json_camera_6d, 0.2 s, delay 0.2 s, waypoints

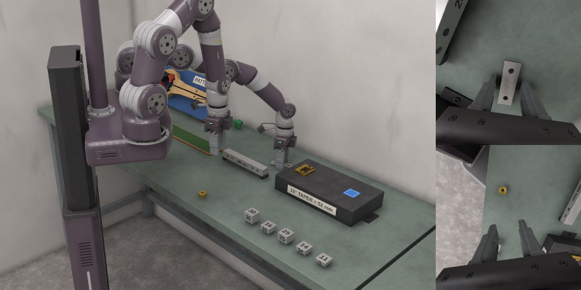R -1 10 1720, 0 90 44, 42 -39 82, 38. L 244 67 2009, -1 90 44, 38 -40 83, 44. Base. Camera 961, 0 -90 -44
{"right": {"position": [-0.001, 0.010, 1.720], "rotation": [-0.907, -0.185, 0.378, 0.420, -0.395, 0.817], "gripper": 0.038}, "left": {"position": [0.244, 0.067, 2.009], "rotation": [-0.923, -0.177, 0.340, 0.384, -0.398, 0.833], "gripper": 0.044}, "base": [0.000, 0.000, 0.000]}

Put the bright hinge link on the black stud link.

{"right": {"position": [-0.002, 0.010, 1.720], "rotation": [-0.907, -0.184, 0.378, 0.420, -0.397, 0.816], "gripper": 0.038}, "left": {"position": [0.244, 0.067, 2.009], "rotation": [-0.926, -0.177, 0.334, 0.378, -0.399, 0.835], "gripper": 0.004}, "base": [0.000, 0.000, 0.000]}
